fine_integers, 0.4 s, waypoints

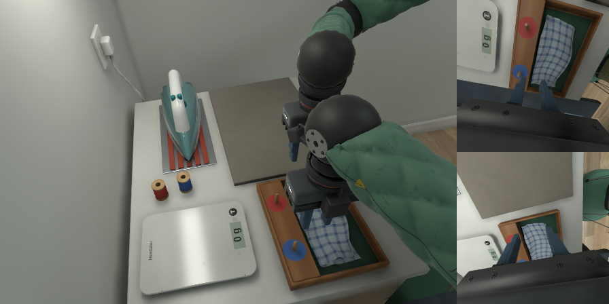R 655 -115 118, 0 0 -100, -100 -1 0, 52. L 697 33 109, 0 -2 -100, -100 0 0, 28. Base. Camera 867 287 566, -8 -70 -71, -98 18 -6
65519,-11521,11813,22276,-22142,41,5235,69674,3322,10910,22111,-22060,268,2843,0,0,0

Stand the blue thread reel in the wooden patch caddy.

60818,-19969,13888,22271,-22156,31,8562,76815,-3357,11002,21854,-21817,789,3543,-2,4,8
